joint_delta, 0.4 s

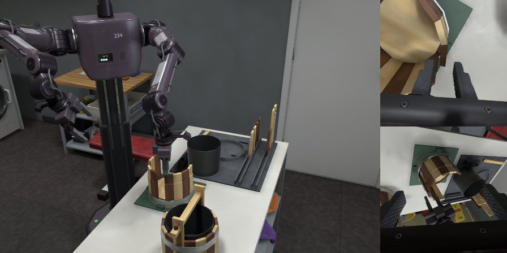R joints 117 41 -128 81 -57 55 73, 537 -187 1216, -18 54 -82, -86 32 40, 110. L joints 88 -2 -127 41 -62 26 28, 622 79 1013, 0 0 -100, 93 -37 0, 27. Torso joints 922. Base. Camera 1727 -248 1778, -83 32 -45, 37 93 -1

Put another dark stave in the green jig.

R500499501500500499501500 L509542520547497473515500 B500500500
